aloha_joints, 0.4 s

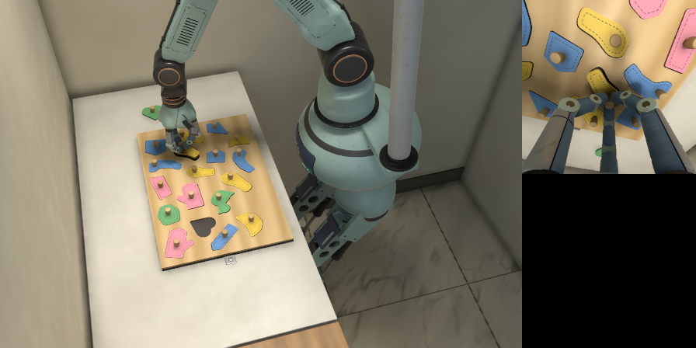R joints 8 24 123 3 26 1, 378 -58 42, -1 0 -100, 98 -21 -1, 8, tips 0 -11 146, 10 5 146, -12 7 147. Torso joints 268. Base. Camera 462 1026 1103, -18 -65 -74, -96 27 0
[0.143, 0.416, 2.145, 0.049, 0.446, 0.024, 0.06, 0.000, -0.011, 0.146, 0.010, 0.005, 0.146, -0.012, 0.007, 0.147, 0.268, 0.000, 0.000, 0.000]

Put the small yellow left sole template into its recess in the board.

[0.141, 0.436, 2.139, 0.051, 0.431, 0.034, 0.00, 0.000, -0.001, 0.141, -0.004, -0.001, 0.138, 0.002, -0.002, 0.138, 0.268, 0.000, 0.000, 0.000]
